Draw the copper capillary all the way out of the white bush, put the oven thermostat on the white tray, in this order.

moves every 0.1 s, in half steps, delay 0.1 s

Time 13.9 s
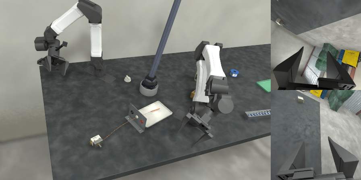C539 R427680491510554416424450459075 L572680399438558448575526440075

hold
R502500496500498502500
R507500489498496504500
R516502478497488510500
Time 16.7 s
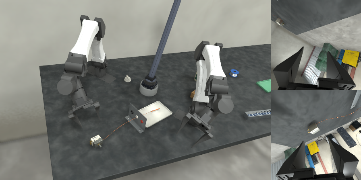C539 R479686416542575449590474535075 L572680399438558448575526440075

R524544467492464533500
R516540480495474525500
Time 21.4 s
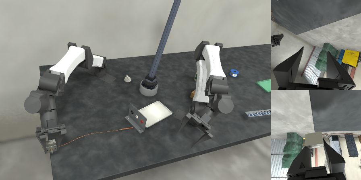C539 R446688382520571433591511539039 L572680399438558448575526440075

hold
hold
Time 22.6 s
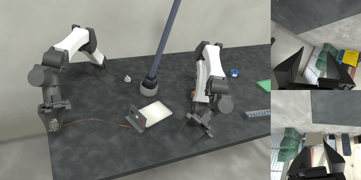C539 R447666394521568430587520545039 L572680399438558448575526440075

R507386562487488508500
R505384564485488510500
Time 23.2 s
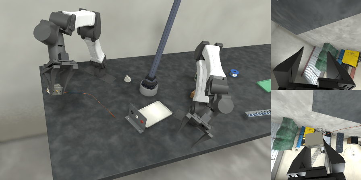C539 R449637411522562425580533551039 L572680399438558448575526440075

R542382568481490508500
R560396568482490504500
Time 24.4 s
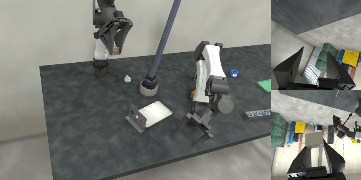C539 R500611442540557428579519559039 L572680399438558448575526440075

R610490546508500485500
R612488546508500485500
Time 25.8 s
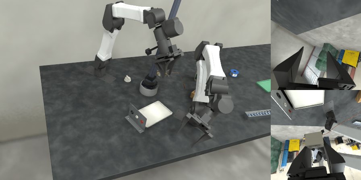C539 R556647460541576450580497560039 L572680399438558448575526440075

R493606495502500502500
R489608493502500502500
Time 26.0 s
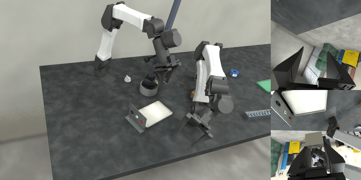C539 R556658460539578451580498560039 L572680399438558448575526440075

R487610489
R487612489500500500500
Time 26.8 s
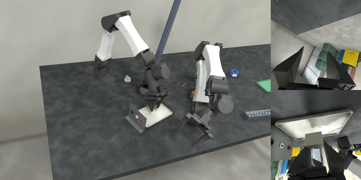C539 R553696457538579452580498560039 L572680399438558448575526440075

R498514498
hold
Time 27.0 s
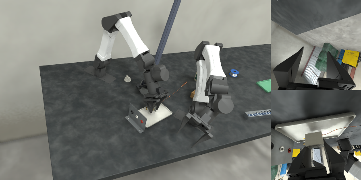C539 R552697457538579452580498560039 L572680399438558448575526440075

hold
R500512498
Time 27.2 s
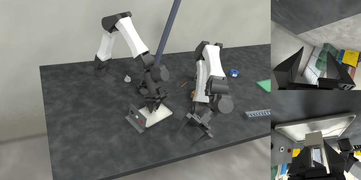C539 R552697457538579452580498560039 L572680399438558448575526440075

R500518498
R500528498
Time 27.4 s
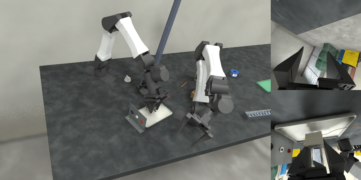C539 R552698457538579452580498560039 L572680399438558448575526440075

R502532498
R502528496
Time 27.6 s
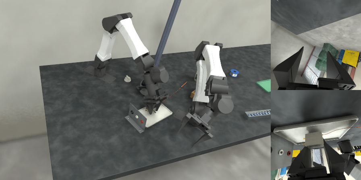C539 R552700457538579452580498560039 L572680399438558448575526440075

R500522496
hold
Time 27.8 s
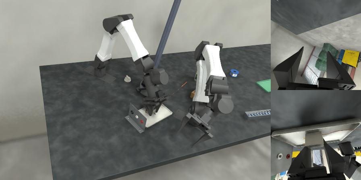C539 R552702457538579452580498560039 L572680399438558448575526440075

R498512498
hold
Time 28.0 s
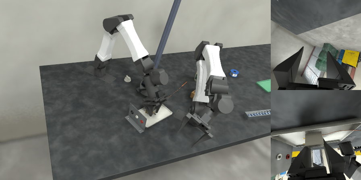C539 R553702456539578451580498560039 L572680399438558448575526440075

hold
R496512500502500502536
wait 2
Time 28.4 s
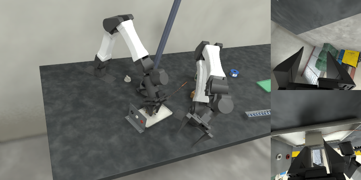C539 R553702456539578451580498560046 L572680399438558448575526440075

hold
hold
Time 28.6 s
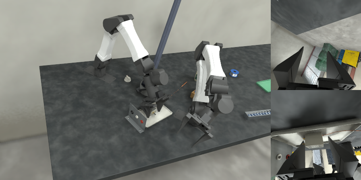C539 R553703456539579452580498560075 L572680399438558448575526440075

hold
R496506502
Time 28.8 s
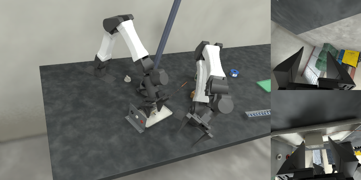C539 R553703456539579452580498560075 L572680399438558448575526440075

R494496505
R487474510
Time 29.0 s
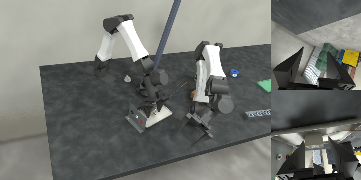C539 R553702457538579452580498560075 L572680399438558448575526440075

R480442516
R476410521
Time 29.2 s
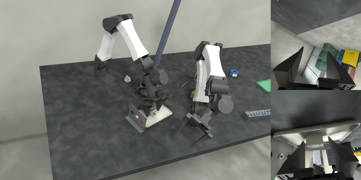C539 R551701458537580453580498560075 L572680399438558448575526440075

R475388525
R473386531496500496500
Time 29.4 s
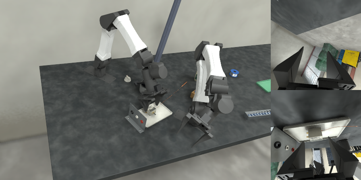C539 R548693461537580453580498560075 L572680399438558448575526440075

R476400533
R479422531
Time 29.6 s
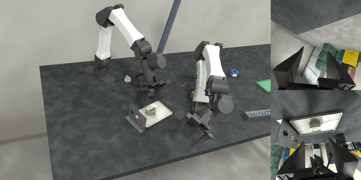C539 R546682464538579452580498560075 L572680399438558448575526440075

R487444526
R492462515
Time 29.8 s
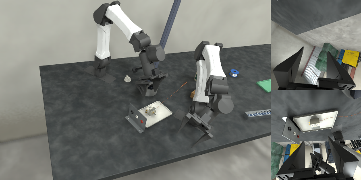C539 R544677467537580453580498560075 L572680399438558448575526440075

R497476506
hold
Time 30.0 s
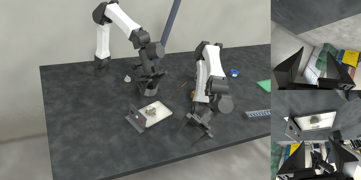C539 R543675468537580453580498560075 L572680399438558448575526440075

hold
hold
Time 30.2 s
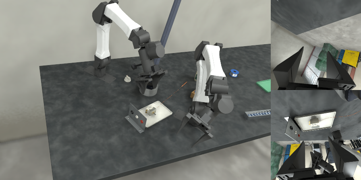C539 R543675468537580453580498560075 L572680399438558448575526440075

hold
hold
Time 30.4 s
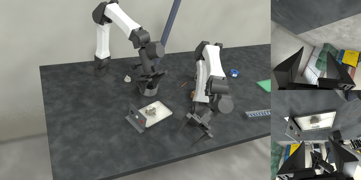C539 R543675468537580453580498560075 L572680399438558448575526440075

hold
hold
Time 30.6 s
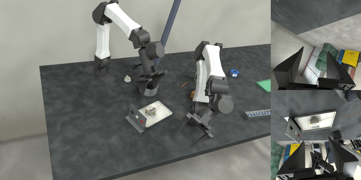C539 R543675468537580453580498560075 L572680399438558448575526440075

hold
hold
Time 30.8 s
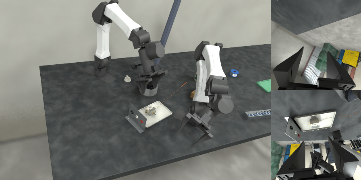C539 R543675468537580453580498560075 L572680399438558448575526440075

done
